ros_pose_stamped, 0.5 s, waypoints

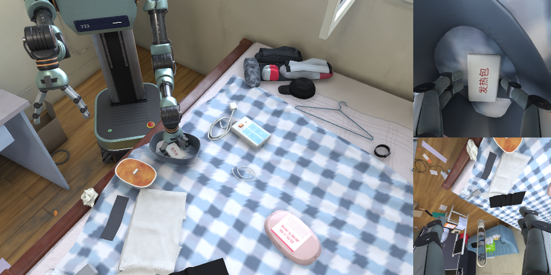R 737 -102 509, 50 0 -87, 0 100 0, 126, tips 0 -75 146, 12 74 147, -12 74 147. L 565 230 27, 1 0 -100, 39 -92 0, 67, tips 0 43 145, 12 -41 146, -12 -42 147. Camera 1536 213 1309, -62 10 -78, 18 98 -1
right_pose: {position: {x: 0.7365, y: -0.1022, z: 0.5093}, orientation: {x: 0.001, y: 0.966, z: 0.000, w: 0.257}}
right_gripper: {position: 0.1261}
right_thumb: {thumb_x: 0.0000, thumb_y: -0.0749, thumb_z: 0.1456}
right_index: {index_x: 0.0115, index_y: 0.0736, index_z: 0.1467}
right_middle: {middle_x: -0.0115, middle_y: 0.0736, middle_z: 0.1467}
left_pose: {position: {x: 0.5653, y: 0.2303, z: 0.0274}, orientation: {x: -0.980, y: -0.199, z: -0.005, w: 0.001}}
left_gripper: {position: 0.0673}
left_thumb: {thumb_x: 0.0000, thumb_y: 0.0429, thumb_z: 0.1454}
left_index: {index_x: 0.0115, index_y: -0.0409, index_z: 0.1462}
left_middle: {middle_x: -0.0115, middle_y: -0.0420, middle_z: 0.1466}

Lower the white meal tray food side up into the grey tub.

right_pose: {position: {x: 0.7367, y: -0.1016, z: 0.5093}, orientation: {x: 0.001, y: 0.966, z: 0.000, w: 0.257}}
left_pose: {position: {x: 0.5641, y: 0.2318, z: 0.1017}, orientation: {x: -0.980, y: -0.198, z: -0.005, w: 0.000}}
left_thumb: {thumb_x: 0.0000, thumb_y: 0.0432, thumb_z: 0.1453}
left_index: {index_x: 0.0115, index_y: -0.0413, index_z: 0.1462}
left_middle: {middle_x: -0.0115, middle_y: -0.0415, middle_z: 0.1465}
